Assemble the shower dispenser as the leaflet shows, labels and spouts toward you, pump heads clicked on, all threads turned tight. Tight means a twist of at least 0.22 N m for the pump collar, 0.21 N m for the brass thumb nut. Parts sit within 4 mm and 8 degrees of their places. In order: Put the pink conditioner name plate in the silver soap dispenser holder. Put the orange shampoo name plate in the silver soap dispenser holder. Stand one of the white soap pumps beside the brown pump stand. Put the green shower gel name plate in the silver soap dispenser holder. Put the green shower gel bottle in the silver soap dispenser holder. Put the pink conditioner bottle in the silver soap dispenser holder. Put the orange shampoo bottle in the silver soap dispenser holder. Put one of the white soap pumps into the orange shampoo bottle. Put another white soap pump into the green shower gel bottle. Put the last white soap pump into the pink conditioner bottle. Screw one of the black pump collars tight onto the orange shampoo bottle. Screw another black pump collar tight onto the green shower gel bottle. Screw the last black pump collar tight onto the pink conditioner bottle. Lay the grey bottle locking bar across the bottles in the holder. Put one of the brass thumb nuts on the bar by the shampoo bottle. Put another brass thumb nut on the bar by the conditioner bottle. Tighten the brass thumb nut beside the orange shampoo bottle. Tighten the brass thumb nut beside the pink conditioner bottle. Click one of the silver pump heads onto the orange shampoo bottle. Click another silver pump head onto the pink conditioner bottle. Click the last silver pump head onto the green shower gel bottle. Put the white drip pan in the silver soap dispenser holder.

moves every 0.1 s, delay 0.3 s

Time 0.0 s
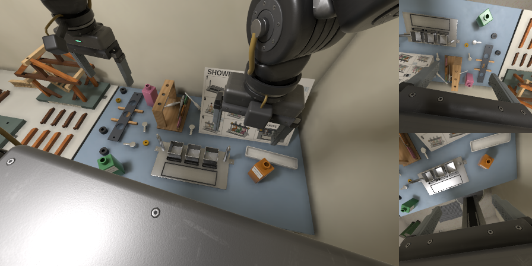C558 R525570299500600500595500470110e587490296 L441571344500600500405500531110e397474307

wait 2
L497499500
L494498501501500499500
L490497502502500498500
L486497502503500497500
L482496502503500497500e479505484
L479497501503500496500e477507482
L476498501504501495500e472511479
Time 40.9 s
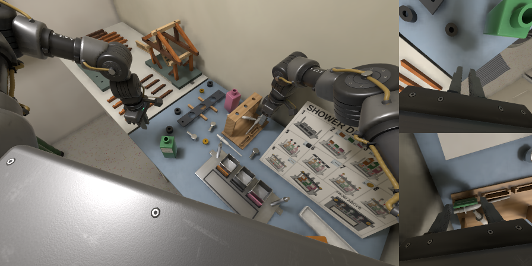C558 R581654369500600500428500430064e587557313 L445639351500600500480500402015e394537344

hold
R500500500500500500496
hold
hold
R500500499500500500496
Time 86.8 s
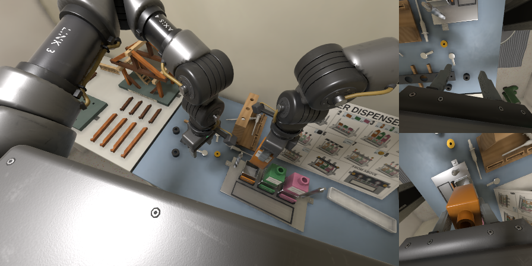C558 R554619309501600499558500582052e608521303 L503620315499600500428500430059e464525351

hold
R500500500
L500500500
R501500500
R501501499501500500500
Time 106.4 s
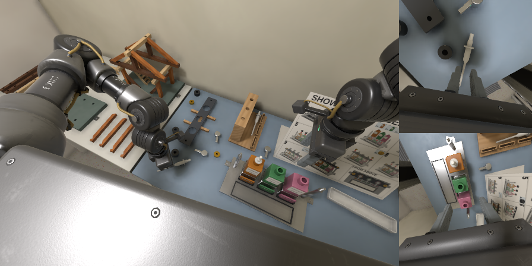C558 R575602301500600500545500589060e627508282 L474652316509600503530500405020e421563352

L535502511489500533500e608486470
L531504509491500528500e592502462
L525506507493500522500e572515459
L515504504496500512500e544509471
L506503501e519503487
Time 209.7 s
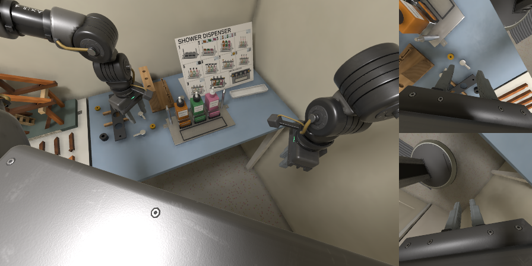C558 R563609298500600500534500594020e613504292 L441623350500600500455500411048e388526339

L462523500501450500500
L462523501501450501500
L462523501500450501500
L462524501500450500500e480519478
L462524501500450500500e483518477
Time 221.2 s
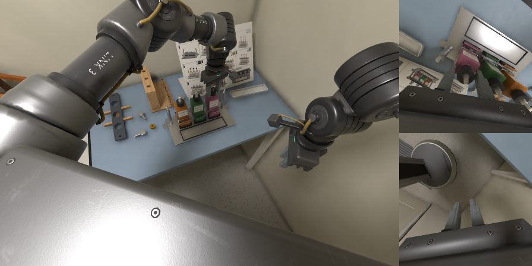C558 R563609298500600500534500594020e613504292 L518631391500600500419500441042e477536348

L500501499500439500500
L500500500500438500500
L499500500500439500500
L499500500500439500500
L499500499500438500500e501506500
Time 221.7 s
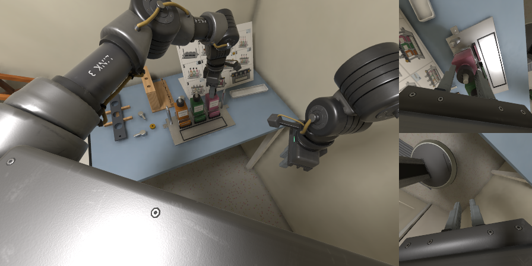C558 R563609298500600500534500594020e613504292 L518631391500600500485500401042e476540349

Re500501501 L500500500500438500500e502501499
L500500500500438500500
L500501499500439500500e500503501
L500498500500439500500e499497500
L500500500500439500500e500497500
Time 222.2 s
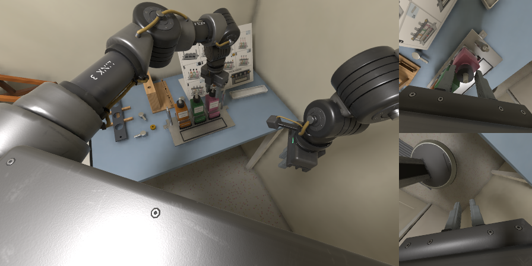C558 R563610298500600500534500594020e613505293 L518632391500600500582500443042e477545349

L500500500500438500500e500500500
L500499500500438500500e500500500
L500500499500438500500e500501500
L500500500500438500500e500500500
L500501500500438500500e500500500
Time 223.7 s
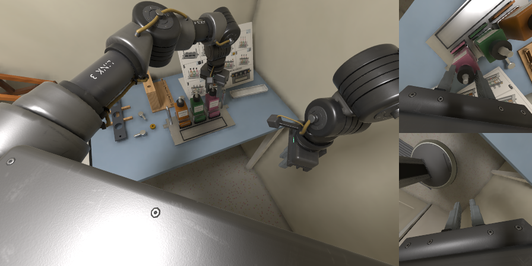C558 R563610298500600500534500594020e613505292 L518632391500600500408500539042e476546349

L499500500500493500500
hold
hold
L500500499500500500460
L500500499500500500460
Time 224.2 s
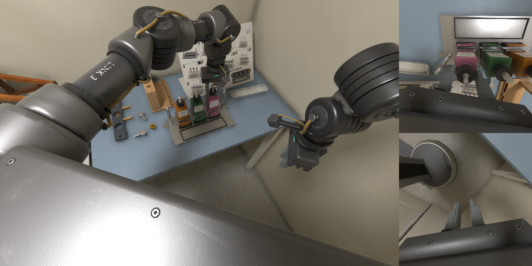C558 R563609298500600500534500594020e613504292 L518631391500600500401500485042e477547349

L500500500500500500460
L500500500500500500466
hold
hold
L500500500500514500500
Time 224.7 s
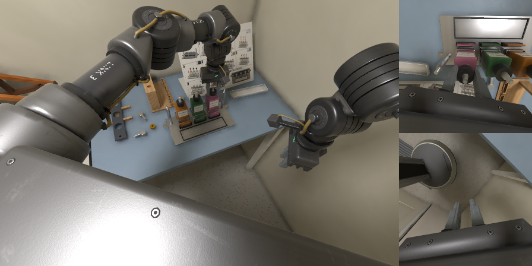C558 R563609298500600500534500594020e613504292 L518631391500600500401500485033e477547349

L501500500499537500500
L501500500500555500500
L501500500500561500500e498485501
L500500500500562500500
L500500500500562500500
L500500500499561499500
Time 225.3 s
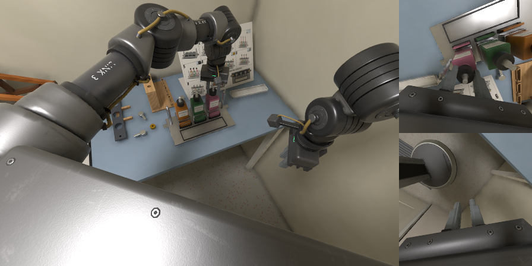C558 R563609298500600500534500594020e613504292 L518631391499600500404499530033e477546349

L500500500499561500500e502497499
L501500499500561500500e500502500
L501500499500562500500
L500501499499562500500e501500499
L500500499499561500500e501502499
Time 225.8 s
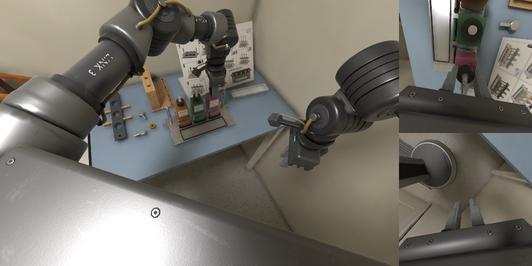C558 R563609298500600500534500594020e613504292 L518631391500600500485500599033e477539349

L500500500499562500500e500502501
L500500500499562500500e500501502
L500500499500562500500e499501500
L500500499500562500500e499500501
L500501499499562500500e501499500
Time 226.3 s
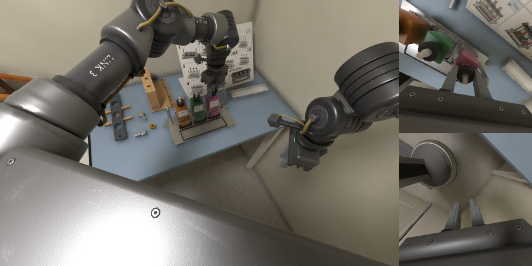C558 R563609298500600500534500594020e613504292 L518631391499600500582500557033e477539348

L500501500499562500500e501500500
L500500499499562500500e500501501
L500500499499562500500e500501501
L500500500499563500500e501500501
L500500500499562500500e501500501
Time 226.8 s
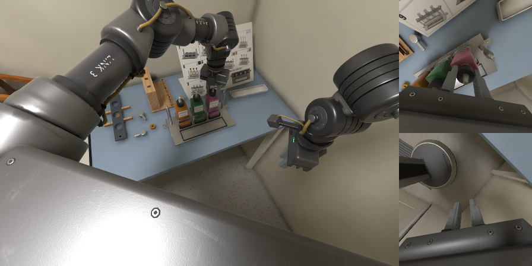C558 R563609298500600500534500594020e613505292 L518632391500600500588500452033e477540348

L500500499500562500500e499501500
L500500499500562500500e499500501
L500500500500562500500
L500500500499562500500
L500500500500548500500
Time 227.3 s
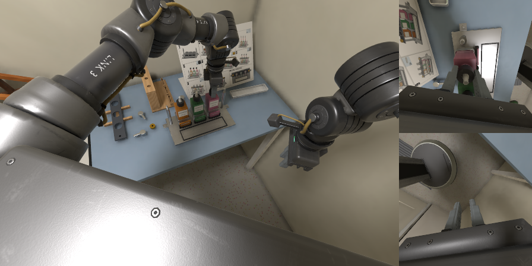C558 R563609298500600500534500594020e613504292 L518631391499600500495500400033e477539349

L500500500500525499500
hold
hold
hold
L501500500500500500510
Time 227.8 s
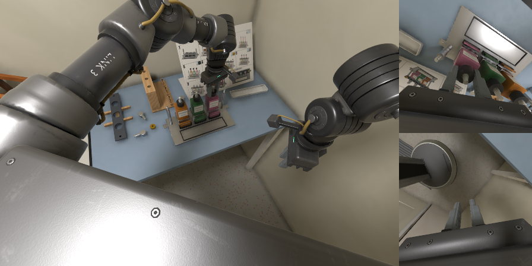C558 R563610298500600500534500594020e613505293 L518632391499600500420500441033e477536348

L501500500500500500509
hold
hold
hold
hold
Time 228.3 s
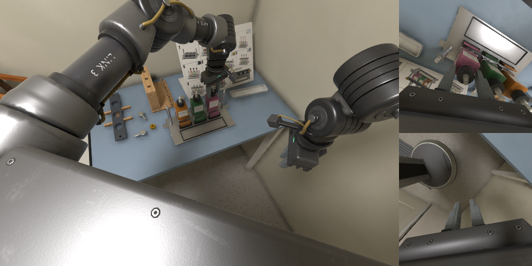C558 R563609298500600500534500594020e613505292 L518632391500600500419499441043e478536348

L500499500500486500500
L500499500500463500500
L500500500500445500500
L499501499500439500500
L499500500500438500500
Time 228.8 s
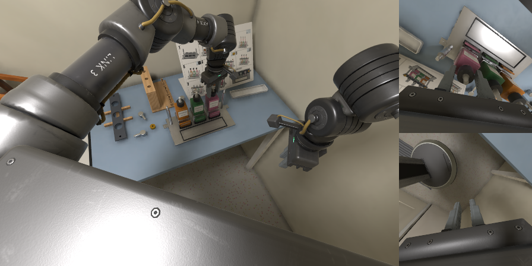C558 R563609298500600500534500594020e613505292 L518632391500600500428500430042e477537348

L500500500500439500500
L500500500500438500500
L500500499500438501500
L500500500500438501500e501505499
Re500500499 L500500499500439500500e500500500
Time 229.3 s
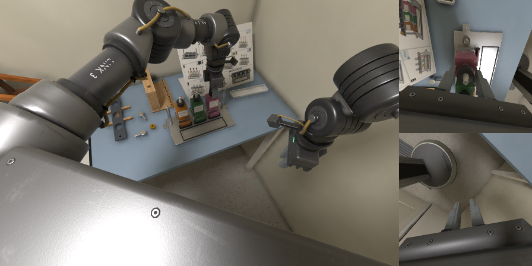C558 R563609298500600500534500594020e613505292 L518632391500600500529500404042e476543349

L499499500500438500500e499499500
L500498500501438500500e499497500
L500503499500439500500e499501500
L500500500500439500500e499499500
L500499500500438500500e500500501
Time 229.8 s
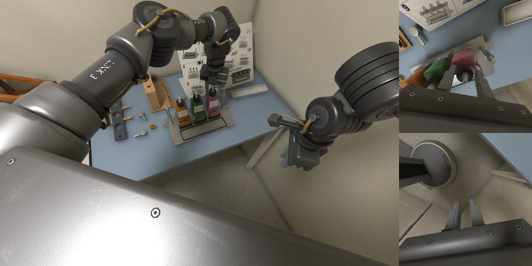C558 R563609298500600500534500594020e613504292 L518632391500600500599500484042e477545349

L500499500500438500500e500500500
L500500500500438500500e501500500
L500500500500438500500e501500500
L500500500500438500500e500501500
L500499500500438500500e500501500
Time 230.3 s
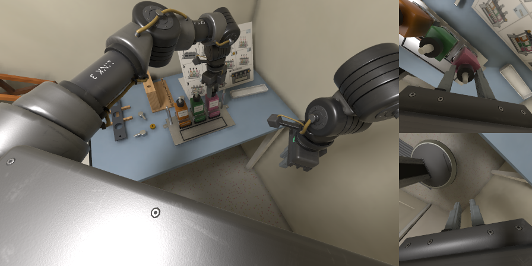C558 R563609298500600500534500594020e613505292 L518632391500600500558500581042e476546349

L499500499500438500500e500500501
Re500500499 L500500500500438500500e501499500
L500500500500438500500e500500499
L500501499500438500500e500502501
L500497500500438500500
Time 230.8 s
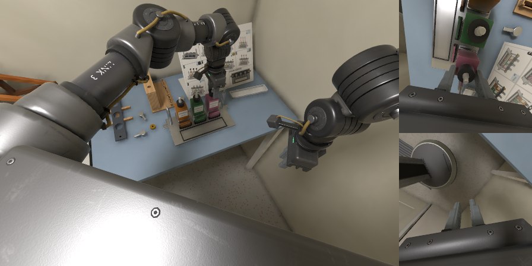C558 R563611298500600500534500594020e613506293 L518633391500600500453500588042e476547349

L499500500500438500500
L500501499500451500500
L500501500500475500500
hold
hold
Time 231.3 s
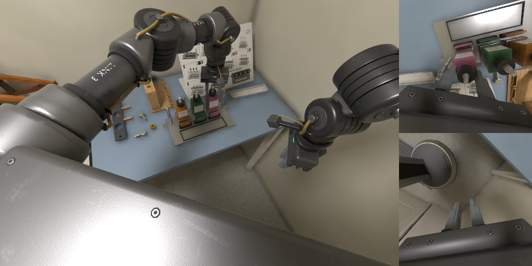C558 R563610298500600500534500594020e613505293 L518632391500600500400500497042e477548349

hold
L500500500500500500460
L500500500500500500460
L500500500500500500460
L500499499500501500460
hold
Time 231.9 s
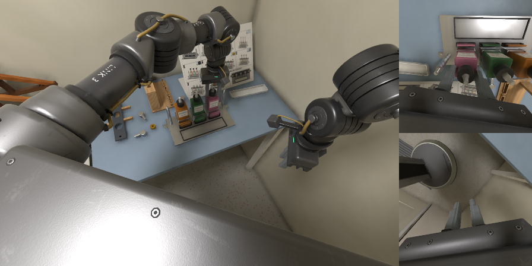C558 R563610298500600500534500594020e613505292 L518633391500600500401500485042e478549348

L500499500500500500500
L500500500500513500500
L500500500500537500500e498491502
L500500500500555500500
L500500500500561500500
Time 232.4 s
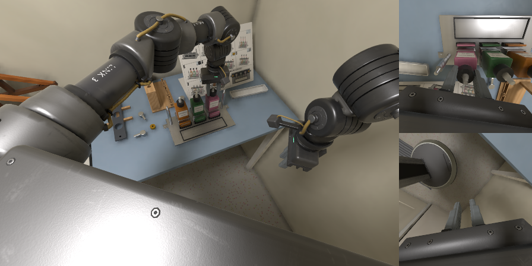C558 R563610298500600500534500594020e613505292 L518632391500600500401500487033e478549348

L500500500500562500500
L500500500500562500500
L501500500500562500500
L501500500500561500500
L501500500500561500500e500495501
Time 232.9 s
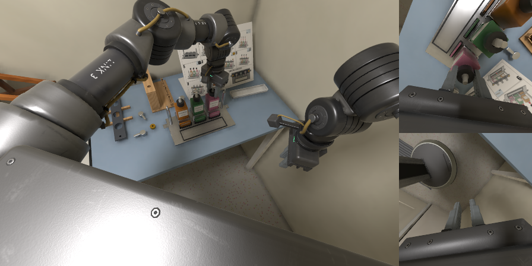C558 R563609298500600500534500594020e613504292 L518632391500600500435500576033e477544349

L501500500500562500500e500500500
L501500500499562499500e500500500
L500500500499561499500e499499500
L500499500500561499500e497499501
L500499499500562500500e499501502
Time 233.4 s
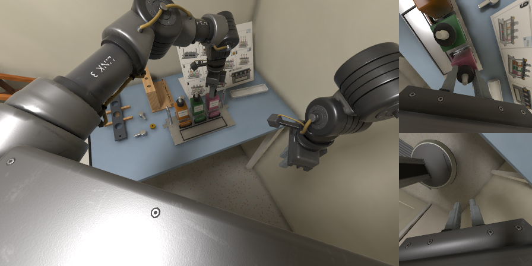C558 R563609298500600500534500594020e613504292 L518632391499600500540500592033e477541348

L500500499500562500500e499500501
L501500499500562500500e500500499
L500500500499562500500e501500501
L500500499499562500500e500501501
L500500499499562499500e498501501
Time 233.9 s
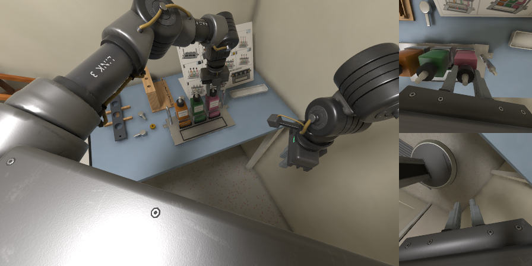C558 R563609298500600500534500594020e613504292 L518632391499600500600501505033e477540348

L500499499499562499500e498500501
L500499500499562500500e501499501
L500500499500561500500e499501500
L500500499499561500500
L500500499499562500500e501499500
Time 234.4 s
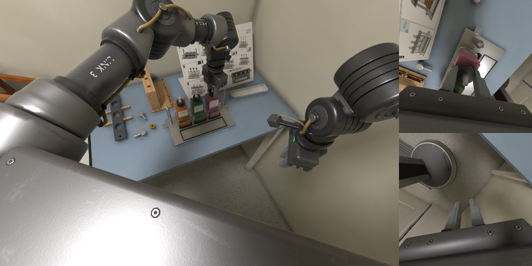C558 R563609298500600500534500594020e613504292 L518633391500600500548500412033e477540349

L500500499499562500500e501500500
L500500499500562500500
L500499499500549500500
L500499500499525500500
hold
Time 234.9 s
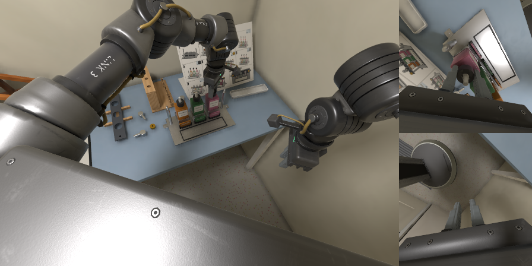C558 R563609298500600500534500594020e613504292 L518633391500600500443500418033e477540348

hold
hold
L500500499500500500510
L500500499500500500509
hold
hold
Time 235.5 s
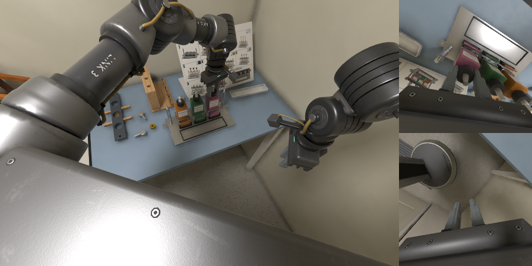C558 R563609298500600500534500594020e613504292 L518633391499600500419499441033e478538348

hold
hold
L499499500500487500500
L500499500501463500500
L500500500501445500500
L500500500500438500500
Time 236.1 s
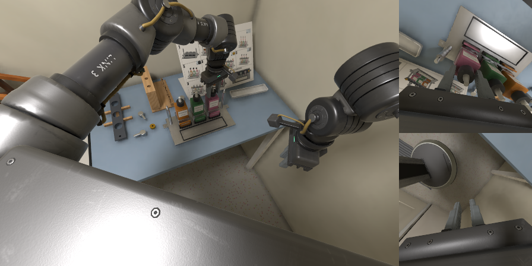C558 R563609298500600500534500594020e613504292 L518633391499600499419499441042e478538348

L499500500500439500500
L500500500500438500500
L500500499500438500500
L500500499500438500500e500505500
L499500500500438500500
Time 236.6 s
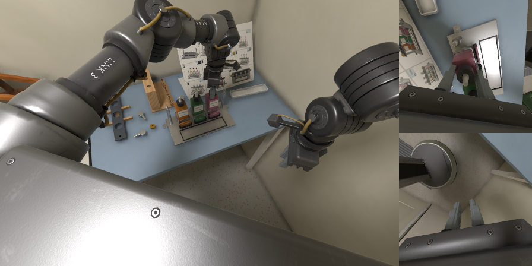C558 R563609298500600500534500594020e613504292 L518632391500600500495500400042e477543349

L500499500500438500500e500500501
L500500500500438500500e499498500
L500500500500438501500e502498499
L500500500500438501500e502500499
Re500500501 L500499500501439500500e499501500
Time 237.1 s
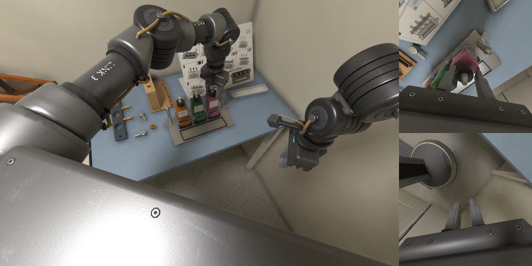C558 R563609298500600500534500594020e613505292 L518633391500600499588499452042e477547349

L500499500501439500500e499499501
L499500500500438500500e501500500
L499502499500438500500e500501501
L500499500500438500500e500500500
L500499500500438500500e501500501
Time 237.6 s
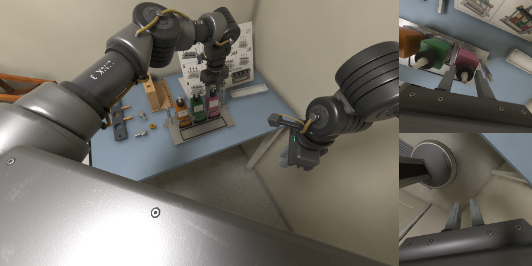C558 R563609298500600500534500594020e613504292 L518632391500600500582500558042e477546349

L500500499500439500500e500501500
L500500500500439500500e500499500
L500500500500438500500e501499500
L500500500500437500500e501500501
L500500499500438500500e499500500
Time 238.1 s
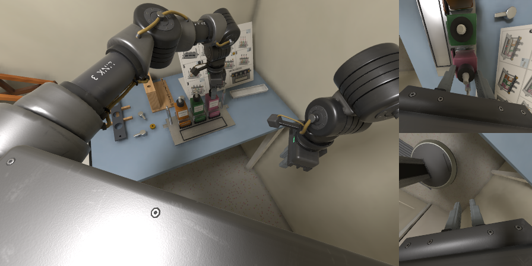C558 R563609298500600500534500594020e613505292 L518633391500600500484500599042e477546349

L500500499500438500500
L500499500500438500500e501506499
L500500500500451500500
L500500500500475500500
hold
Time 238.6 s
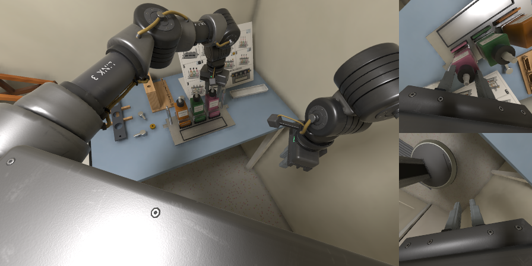C558 R563609298500600500534500594020e613504292 L518633391500600500404500529042e477547349

hold
L500500500500501500460
L500500500500500500460
L500500500500500500460
hold
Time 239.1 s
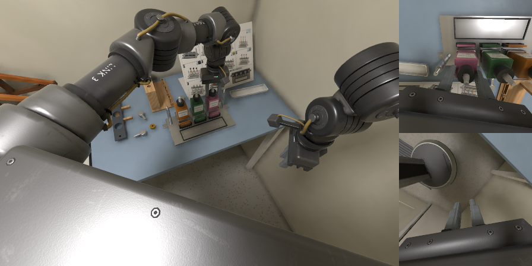C558 R563609298500600500534500594020e613504292 L518632391500600500401500485042e477548348

L500500500500504500500
L500500500500525500500
L500500500500547500500
L500500500500559500500
L500500500500560500500e498486500
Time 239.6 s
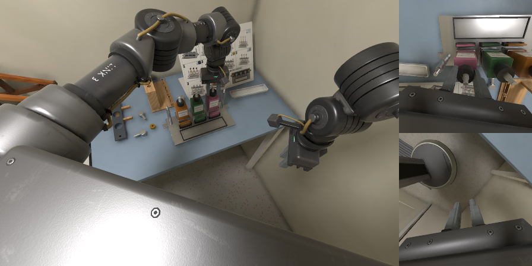C558 R563609298500600500534500594020e613504292 L518633391500600500400500490033e478548348

L501500500500561500500
L501500500500561500500
L501500500500561499500
L500500500500561499500e497495501
L500500500500561499500e497500502
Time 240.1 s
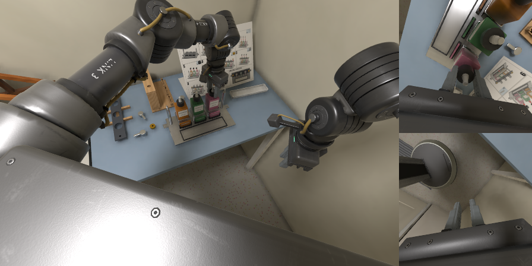C558 R563609298500600500534500594020e613504292 L518633391499600499442500582033e477543349

L500500500500561500500e500501501
L500500500500561500500e500501501
L501500499500561500500e500500501
L501499499500561499500e498499501
Re500499500 L501499499499562499500e499500500
